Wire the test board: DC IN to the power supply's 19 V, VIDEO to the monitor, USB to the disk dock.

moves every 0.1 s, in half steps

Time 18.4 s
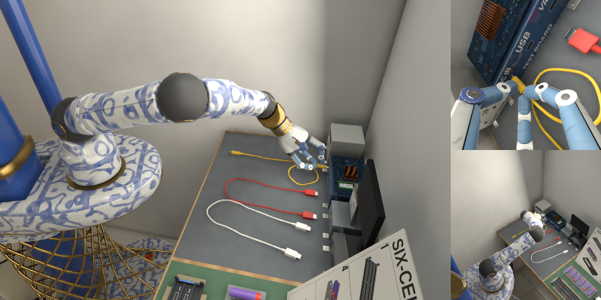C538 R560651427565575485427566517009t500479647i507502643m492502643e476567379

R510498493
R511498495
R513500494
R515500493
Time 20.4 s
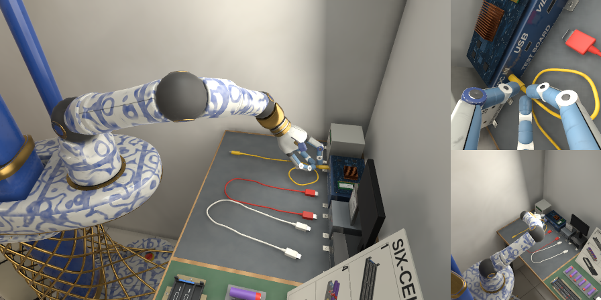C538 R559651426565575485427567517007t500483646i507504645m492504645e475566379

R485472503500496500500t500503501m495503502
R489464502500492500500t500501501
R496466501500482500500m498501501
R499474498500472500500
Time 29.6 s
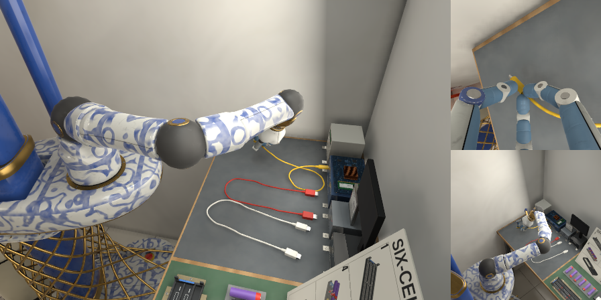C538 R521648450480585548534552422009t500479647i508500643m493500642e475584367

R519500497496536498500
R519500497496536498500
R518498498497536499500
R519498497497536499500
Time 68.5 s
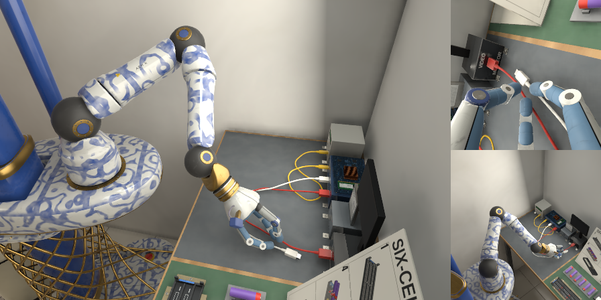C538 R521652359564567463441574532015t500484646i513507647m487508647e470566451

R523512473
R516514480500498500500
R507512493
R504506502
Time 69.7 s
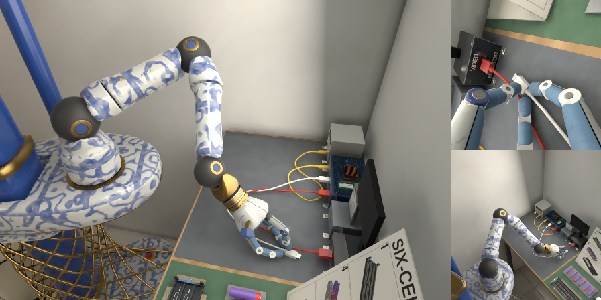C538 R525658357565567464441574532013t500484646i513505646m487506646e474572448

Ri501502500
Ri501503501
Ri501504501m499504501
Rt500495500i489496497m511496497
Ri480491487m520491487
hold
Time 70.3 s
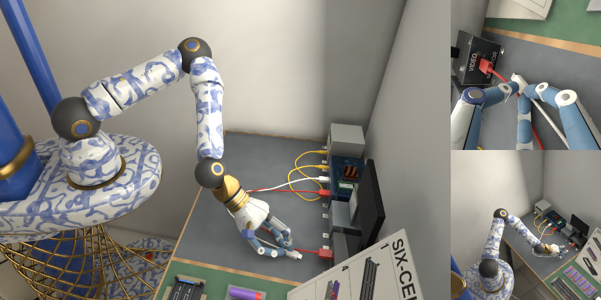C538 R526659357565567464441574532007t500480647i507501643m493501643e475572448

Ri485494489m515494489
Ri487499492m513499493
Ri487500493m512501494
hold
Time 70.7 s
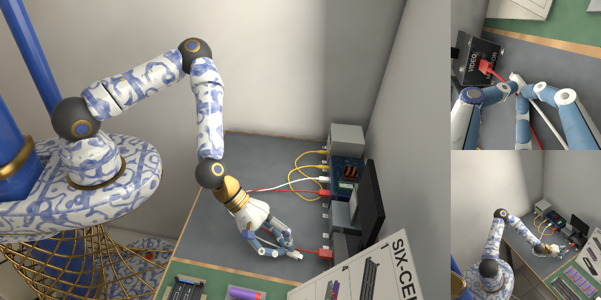C538 R526659357565567464441574532007t500479646i507499642m493499642e475573448

hold
hold
hold
R497490499
R496482498
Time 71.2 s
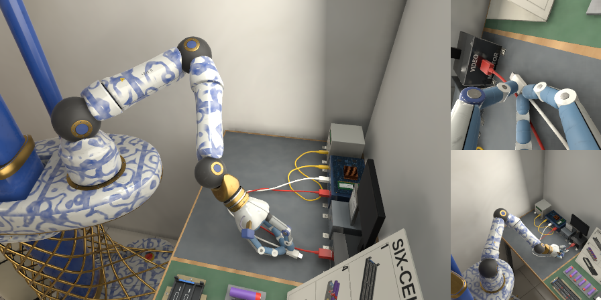C538 R526657357565567464441574532007t500479646i507500642m492499642e475572448

R494484494
R495488492
R496476493
R496460498
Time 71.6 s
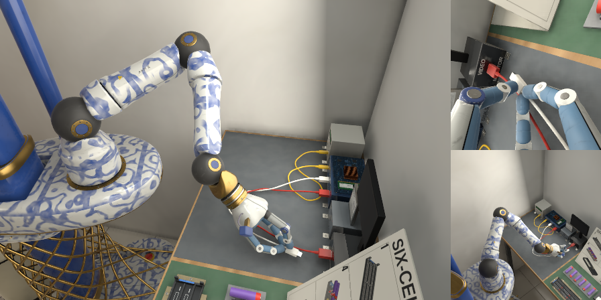C538 R525653356565567464441574532007t500479646i507500642m492499642e474568447

R507452510500496500500e480460506
R520454527500490500500
R540472555500482500500
R556492576500474500500
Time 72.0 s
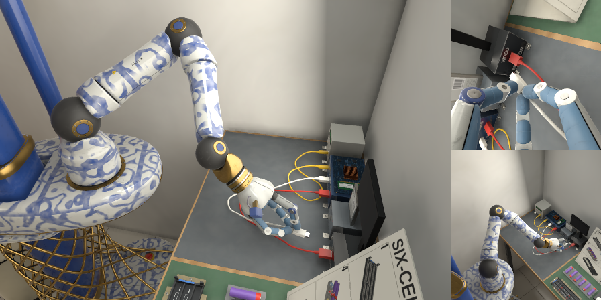C538 R531645364568567470438574526007t500479646i507500642m492499642e469560449

R562508581500472500500
R555518574502476499500e499520520
R539526549502482499500
R525532524500490500500
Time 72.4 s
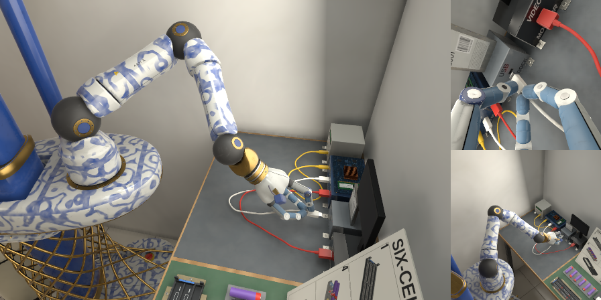C538 R542650378572567482435574516007t500479646i507500642m492499642e468564453

R516528506
R510520501
R504510499
hold
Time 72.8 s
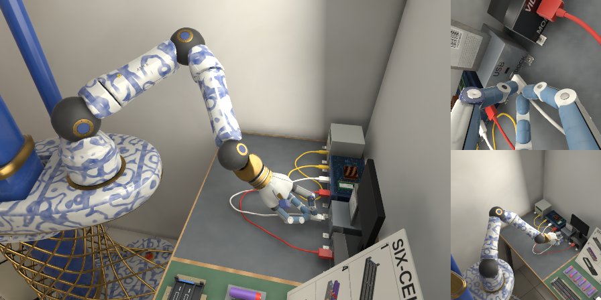C538 R544654378572567482435574515007t500479646i507500642m492499642e470567453

R499500498
hold
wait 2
R504494495501496497500
R509490492501494497500
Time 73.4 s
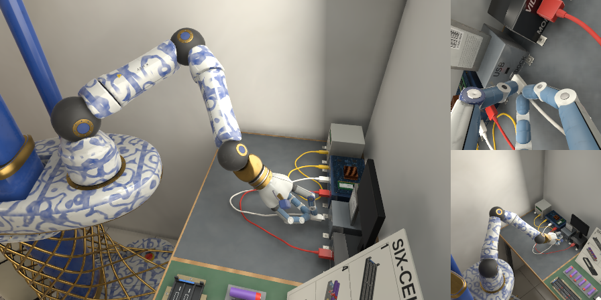C538 R544653378573567483435575515007t500479646i507500642m492499642e471568452

R511494495501496497500
R512498500
R510502501
R507504500
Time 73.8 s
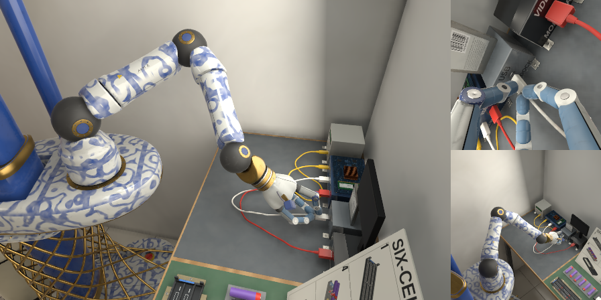C538 R546653377574566484436575514007t500479646i507500642m492499642e472568450

R507502500
R506498498
R508498497
R509498499
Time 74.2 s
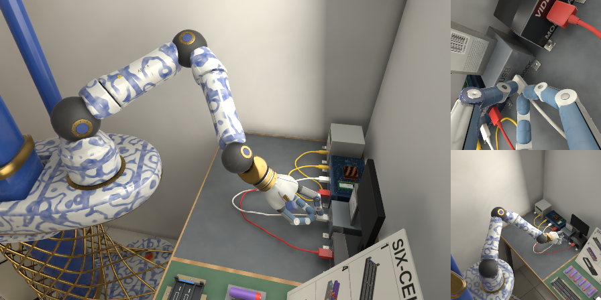C538 R547653377574566484436575514008t500479646i507501642m492501642e472568450

R509498499
hold
hold
R511500498
R513500498
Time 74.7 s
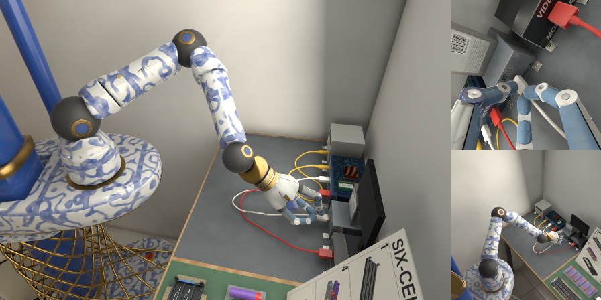C538 R547652377573566484435575514008t500479646i507502642m492502643e472568450

R517500496i488496492m513497493
R519502497
R519502497
R521502496e505510497
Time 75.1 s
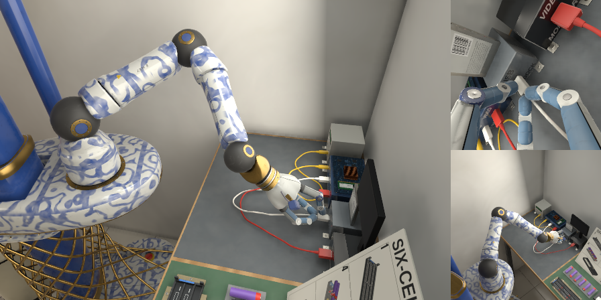C538 R548652377573566484435575514009t500479646i507504642m492504642e473567449

R526502495e505510497
R527502494e506506494
Re505506497
R517500496
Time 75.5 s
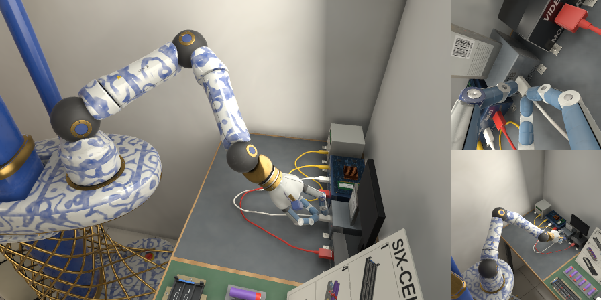C538 R550652376573566484435575514010t500479647i507506642m492506643e473568449

R511502498
R503504501
R496506501
R491506501
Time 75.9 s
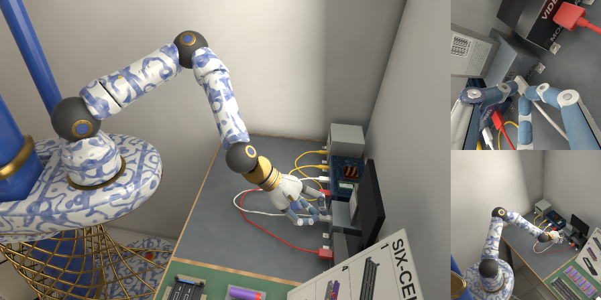C538 R549653377574566484436575514008t500479647i507503642m492502642e473569449

R491502501
Ri488498493m513499494
hold
hold
R496500501t500497500i516514506m485513505
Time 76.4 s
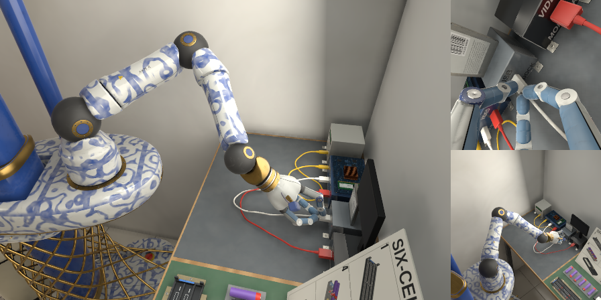C538 R549653377574566484436575514008t500479646i507500642m492500643e473569450

R491498501t500492500i524519505m477519504
R485494503t500487500i533524505m469524503
R483486504t500484500i522513501m477515500
R482470505t500488500i510504500m490505500
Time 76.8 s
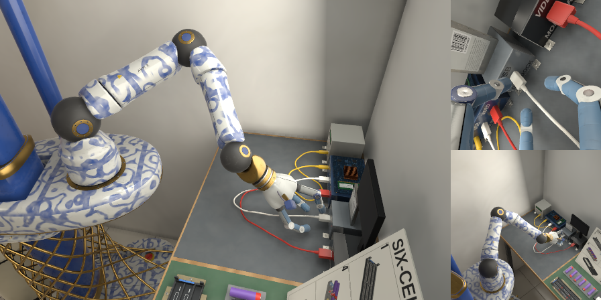C538 R546652377574566484436575514059t500467647i534521647m466521646e471567451

R481454503i501499500m499499500e477460508
R474446505499500503500e469450508
R466444506501500504500e466444506
R459450507501500504500
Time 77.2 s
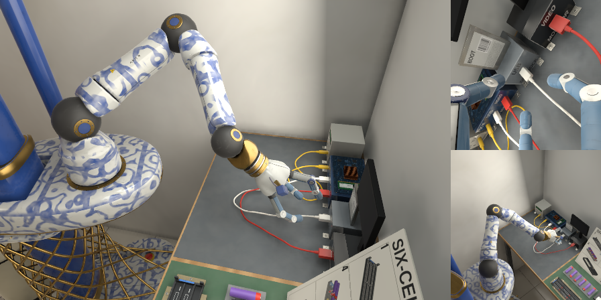C538 R540641378573567484435574514065t500460647i535521647m465520646e465557452

R458458508502500503500
R456460509502500503500
R455460508502500506500
R458462508
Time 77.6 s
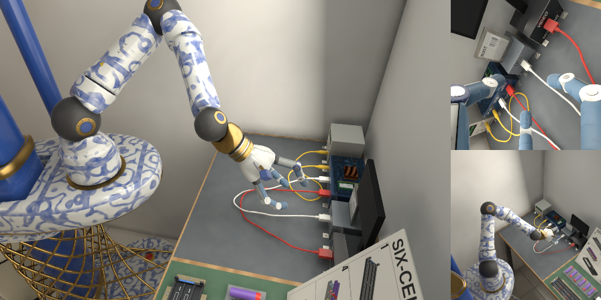C538 R531632381571569485433572514065t500460647i535520647m465520646e456545453

R461464509501500504500
R470474505e463472502
R481484503e478484503
R492494503501500502500e488492500
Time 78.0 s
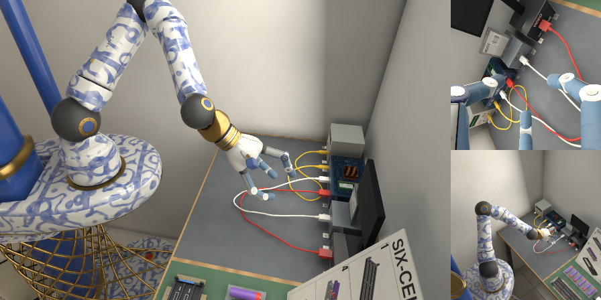C538 R524626382570570485431571515065t500460647i535520647m465520646e448539453

R498496501
hold
hold
hold
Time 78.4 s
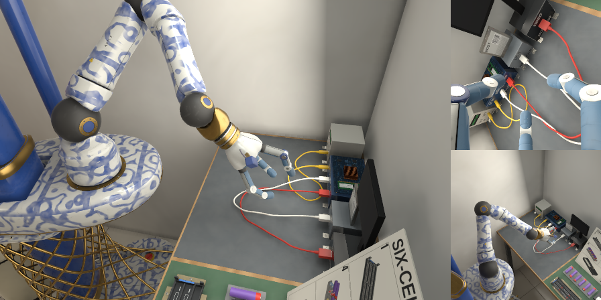C538 R524625382569571485431571515065t500460647i535520647m465520646e448538453

hold
hold
hold
hold
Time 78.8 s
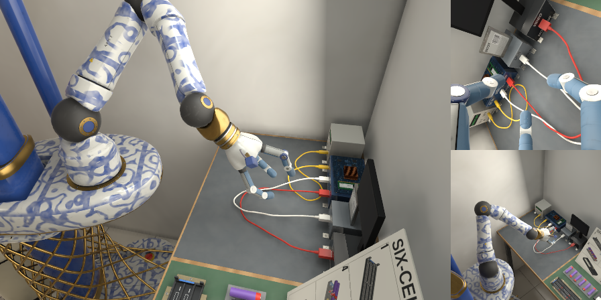C538 R524626382569571485431571515065t500460647i535520647m465520646e448538453

hold
hold
hold
hold
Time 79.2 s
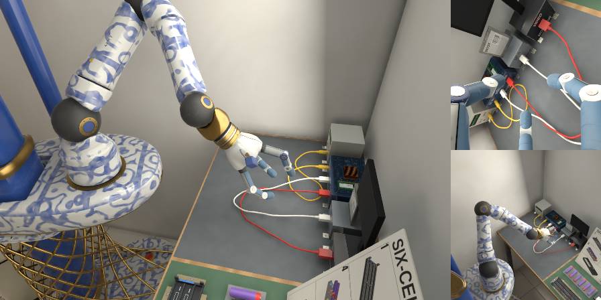C538 R524626382569571485431571515065t500460647i535520647m465520646e448538453

done
